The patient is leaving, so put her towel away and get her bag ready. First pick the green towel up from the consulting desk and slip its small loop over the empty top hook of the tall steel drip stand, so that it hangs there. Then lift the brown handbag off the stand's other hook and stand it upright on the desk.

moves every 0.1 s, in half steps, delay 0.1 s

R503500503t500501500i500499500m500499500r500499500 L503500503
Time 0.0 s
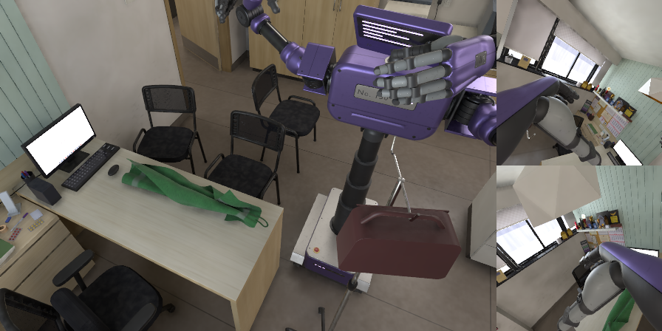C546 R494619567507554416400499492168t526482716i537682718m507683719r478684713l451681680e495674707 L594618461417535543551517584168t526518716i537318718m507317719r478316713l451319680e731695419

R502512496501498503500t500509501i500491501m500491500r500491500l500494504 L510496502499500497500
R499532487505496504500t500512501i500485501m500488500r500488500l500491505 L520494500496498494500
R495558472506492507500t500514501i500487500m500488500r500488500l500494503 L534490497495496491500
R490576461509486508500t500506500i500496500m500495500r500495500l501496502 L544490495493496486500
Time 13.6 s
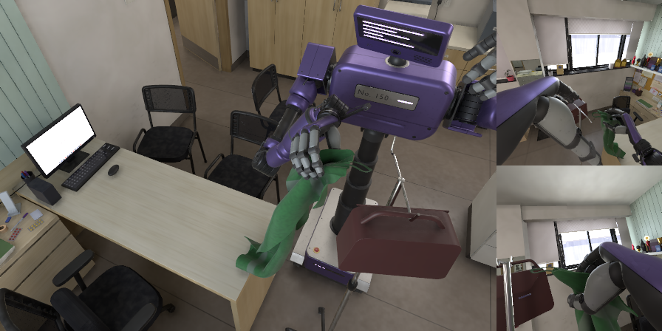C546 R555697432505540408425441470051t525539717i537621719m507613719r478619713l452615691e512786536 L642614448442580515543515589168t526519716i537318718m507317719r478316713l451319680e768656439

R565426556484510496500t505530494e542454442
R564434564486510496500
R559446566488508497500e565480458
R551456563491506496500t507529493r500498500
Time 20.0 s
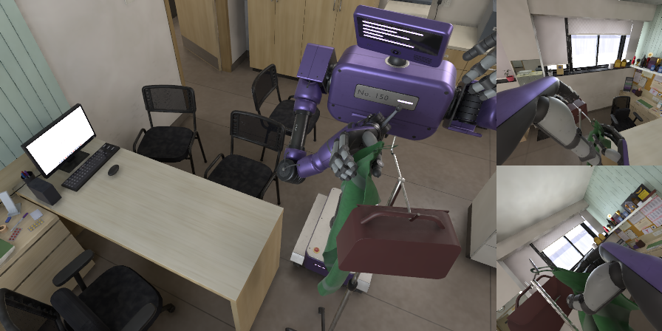C546 R588700438500500400403475500056t526536718i537624719m507614719r478617712l452617691e543796529 L642614448442580515543515589168t526519716i537318718m507317719r478316713l451319680e768656438

R501500507t500490499i500511500m500510499r500516500l500519500
Rt500480499i500518500m500526500r500523500l501521500
R504500506t500476500i500523500m500524501r500525501l500529500
R504500506t500477500i500525500m500528501r500523501l501520499
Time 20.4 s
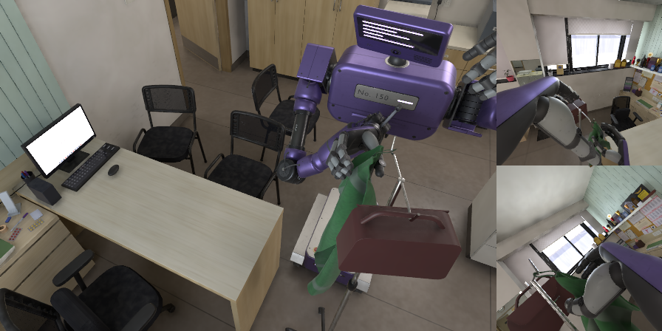C546 R588701439500500400403475500091t526520717i537640719m507635719r478638712l453640692e543797529 L642614449442580515543515589168t526519716i537318718m507317719r478316713l451319680e768656438

R503500508t500479500i500525500m500526500r500524500l500517496
R501500507t500485500m500523500r500521499l499517494
R502500510l499512496
R502494527r500505500l499507497e483502508
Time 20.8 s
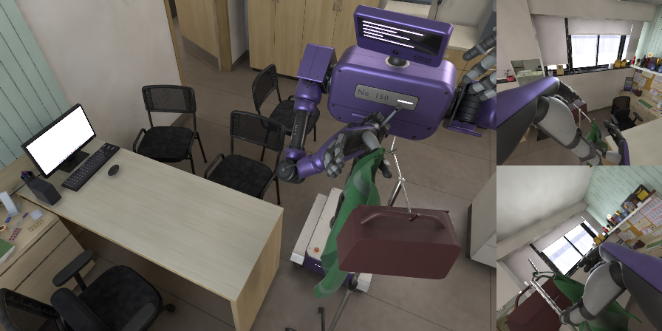C546 R588701440500500400403475500148t526494717i537669720m507667720r478669713l452667687e543797529 L642614448442580515543515589168t526519716i537318718m507317719r478316713l451319680e768656438

R501488548e484502506
R503484564e490502504
R503482571e495502502
R503470571e488482488
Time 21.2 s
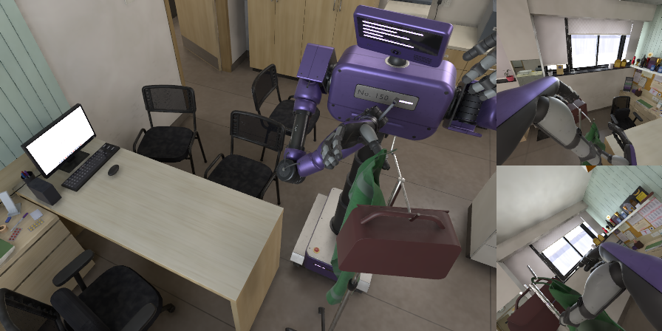C546 R588700450500500400403475500150t526493717i537669720m507670720r478671713l452667687e543797529 L642614449442580515543515589168t526519716i537318718m507317719r478316713l451319680e768656438

R504456562501498503500e472450469
R503426534505494504500e480434455
R499402502510488507500e499432452
R492390479514484508500e488424456
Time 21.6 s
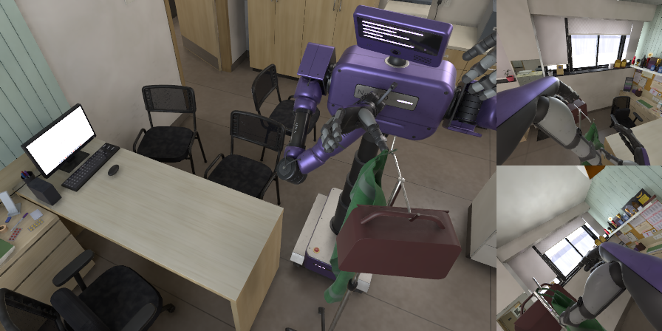C546 R588688459504502400404473496150t526493717i537670720m507670720r478671713l452667687e543787521 L642613449442580514543516589168t526519716i537318718m507317719r478316713l451319680e768656438

R485392470511482509500e458416465
R473402462511482511500e418414483
R461418458511482511500e413438500
R449432450512480512500e421474517
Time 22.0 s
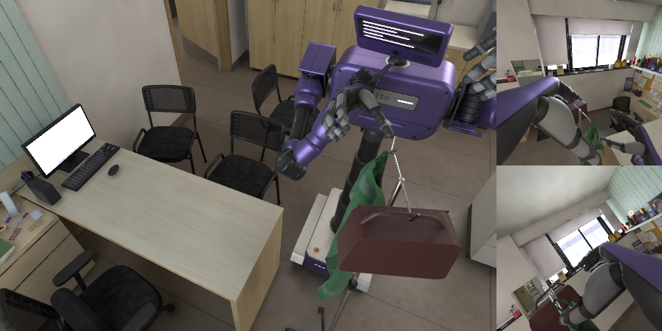C546 R585668451519516403409467476150t526493717i537670720m507670720r478671713l452667687e539764510 L642614448441580514543516589168t526519716i537318718m507317719r478316713l451319680e768656438

R449440441512476514500t500501500e431496525
R444450433511476515500e433504530
R442464426512478514500e437510530
R442476421510478513500e444510530
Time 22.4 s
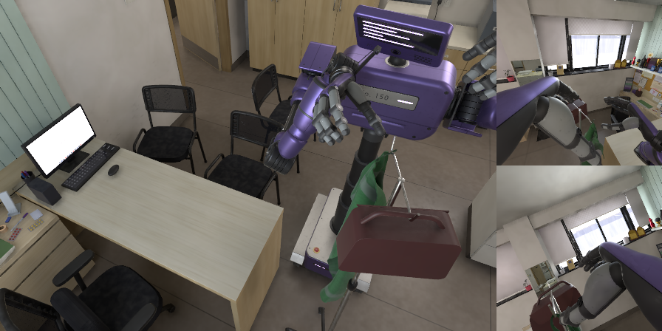C546 R576658437536533413420462453149t526494717i537670720m507670720r478671713l452667687e526754511 L642614449441580514543516589168t526519716i537318718m507317719r478316713l451319680e768656438

R446486416511480511500e423496537
R449494409511480511500e393470552
R453498402513482510500e381444560
R459502398516480509500e420438540
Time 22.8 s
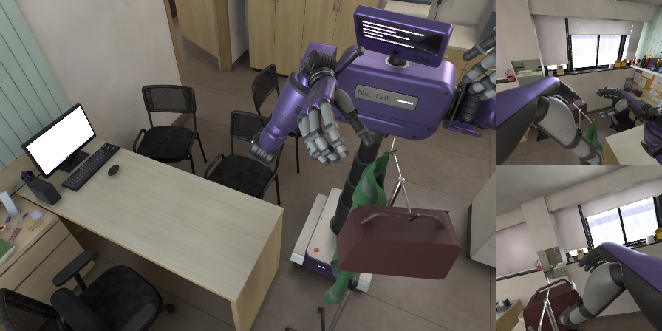C546 R567657421547547425434462435149t526494717i537670720m507670720r478671713l452667687e510745517 L642614448441580514543516589168t526519716i537318718m507317719r478316713l451319680e768656438

R468500395516480509500e475448507
R488498395517482507500e514448482
R508496399517486507500e525432476
R519494410515488506500e514412487
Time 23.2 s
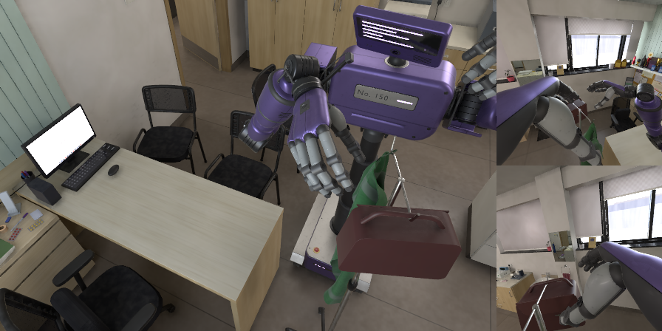C546 R562659397556565449455473415149t526494717i537670720m507670720r478671713l452667687e501726519 L642614448442580514543516589168t526519716i537318718m507317719r478316713l451319680e768656439

R518490427513490505500e514404493
R515486439512492503500e536412483
R517488449510492502500
R521492455509492504500
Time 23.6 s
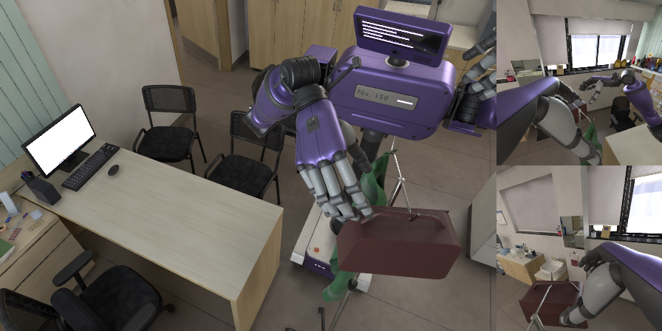C546 R566658383560575471471486405149t526494717i537670720m507670720r478671713l452667687e507702516 L642613449441580514543516589168t526519716i537318718m507317719r478316713l451319680e768656438

R525502463508492506500
R523504471508490506500
R520506478508490506500
R521512487507492505500
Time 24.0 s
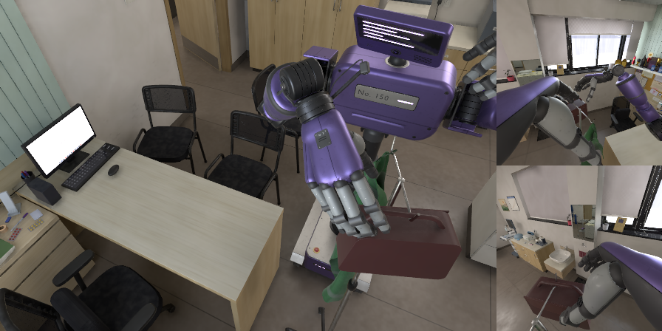C546 R571658375560579488485497401149t526494717i537670720m507670720r478671713l452667687e522685511 L642614448442580514543516589168t526519716i537318718m507317719r478316713l451319680e768656438

R523520492502496505500e548458494
R519520497500500504500
hold
hold
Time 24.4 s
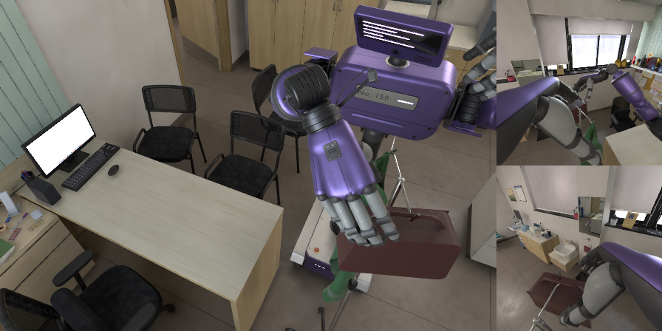C546 R575662373559581496491502400149t526494717i537670720m507670720r478671713l452667687e531675510 L642614448442580514543516589168t526519716i537318718m507317719r478316713l451319680e768656439

hold
hold
hold
hold
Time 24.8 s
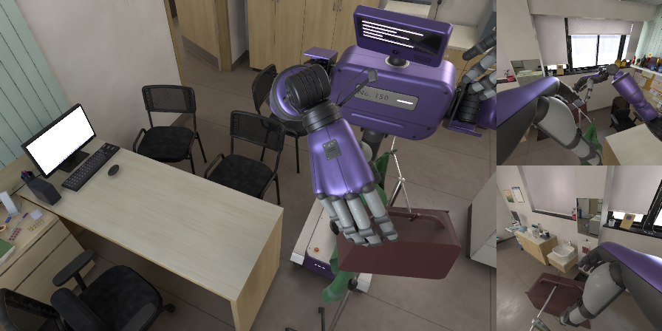C546 R574662373558581494489500401149t526494717i537670720m507670720r478671713l452667687e529677510 L642614449442580514543516589168t526519716i537318718m507317719r478316713l451319680e768656438

R501498503
R500498504
hold
hold
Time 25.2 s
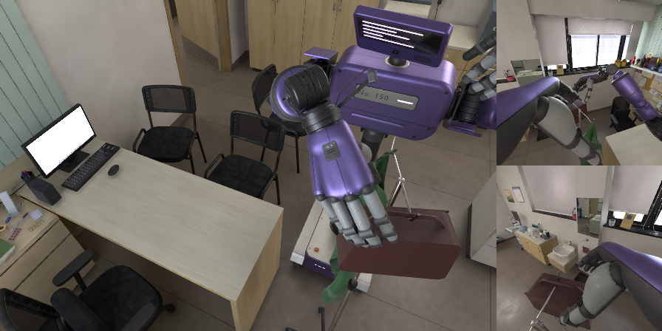C546 R574662373558581494489501401149t526494717i537670720m507670720r478671713l452667687e530676510 L642614448442580514543515589168t526519716i537318718m507317719r478316713l451319680e768656438

hold
R516514504t500505500i500496500m500497500r500496500l500495502e524492495
R529534504t500506500i500495500m500496500l500494502e509512493
R539550501t500506500i500496500m500496500r500495500l500494502e505530489
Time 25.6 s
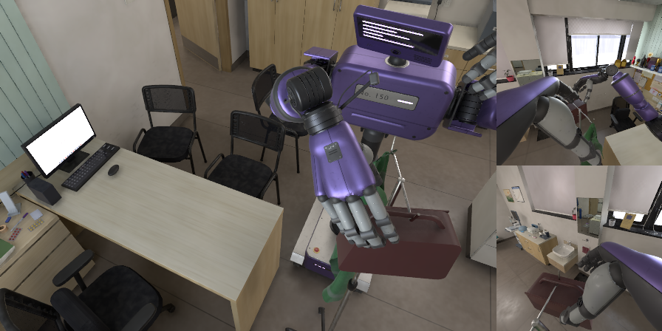C546 R576665373558581494489500401144t527497718i537667720m507668720r478669713l452662689e529677510 L642613449442580515543516589168t526519716i537318718m507317719r478316713l451319680e768656438

R539552499t500506500i500496500m500496500r500495500l499495501
R539550499t500506500i500496500m500496500r500495500l499497500
R537546500t500506500i500496500m500496500r500495500
R536544502t500505500i500496500m500495500r500495500l498508498
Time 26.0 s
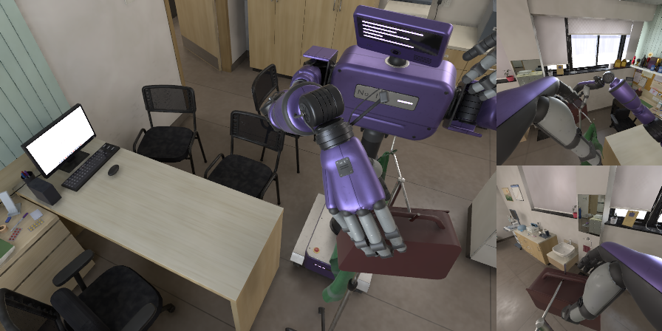C546 R584676371558581493489500401130t527505718i537661720m507663720r478662713l454648693e524687509 L642614448442580515543515589168t526519716i537318718m507317719r478316713l451319680e768656438

R534540501t500505500i500495500m500495500r500495500
R528532501t500505500i500495500m500495500r500495500
R521522502t500505500i500495500m500495500r500495500
R511512505t500505500i500495500m500495500r500495500
